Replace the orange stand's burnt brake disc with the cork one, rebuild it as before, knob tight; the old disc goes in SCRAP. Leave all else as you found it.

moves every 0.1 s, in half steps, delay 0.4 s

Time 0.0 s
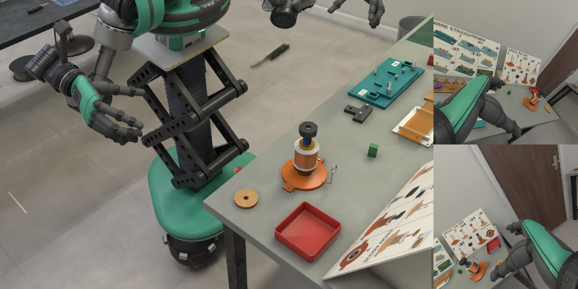C542 R454625421591541508509500400096t515488623i521606624m504606625r487607622l472604602e401671497 L584631522444549433425505566096t515512623i521394624m504394625r487393622l472396602e551669614

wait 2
Ri501500500r500489501l500498501
Ri502500500m501500500r500458494l502476507
Rm502500500r502436467l506446496
Rm502500500r503448447l507439468
Ri501500500r502476456l504462454
Rl502488463
Rl500500483
Ri500498501r500501495l501500494
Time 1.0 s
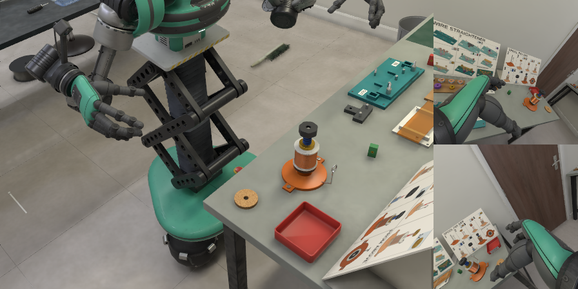C542 R454625421591541508509500400096t515488623i523605624m505606625r488563614l474578609e401671497 L584631522444549433425505566096t515512623i521394624m504394625r487393622l472396602e551669614

R514500503499500504500t500506501i500491501m500494500
R534504506498498512500t500511501i500486501m500488500
R558506511494496521500t500511501i500488500m500488500
R578508514492494527500t500513500i500490499m500488500
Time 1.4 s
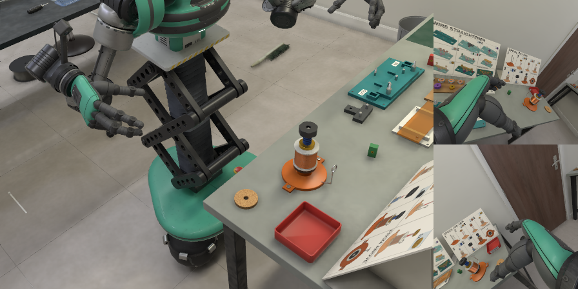C542 R454625421591541508509500400096t515488623i524605624m506606625r490539570l479539562e401671497 L584631522444549433425505566096t515512623i521394624m504394625r487393622l472396602e551669614

R591510514493494531500t500512500i500496500m500489500
R594510516492494533500t500506500i500495500m500495500
R596510516492492533500t500504500m500495500
R598510517492492533500t500507500i500495500r500500499
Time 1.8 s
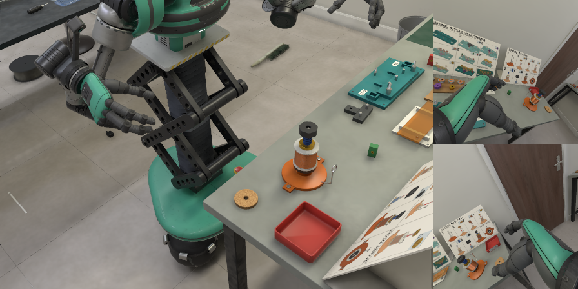C542 R461626422587548508510499401081t515498624i524592626m506596625r490540566l479539559e400669495 L584631522444549433425505566096t515512623i521394624m504394625r487393622l472396602e551669614

R596510516492494533500t500502500i500499500r501500500
R592510517493494531500t500507500i500497500m500497500r500500499
R582510515491494529500t500498500i500501500m501500500r500500501
R564508511494496523500r499500500
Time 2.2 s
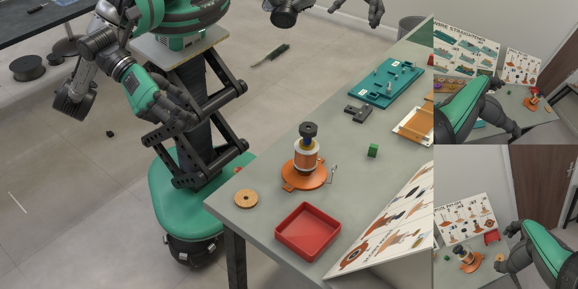C542 R480629425572568510516497401064t515507624i523585625m506587625r490540566l479539559e395659482 L584631522444549433425505566096t515512623i521394624m504394625r487393622l472396602e551669614

R553506507496498518500t500496500m500501500e547456453
R551506506496498518500
R565508509494496521500
R584510514492494527500
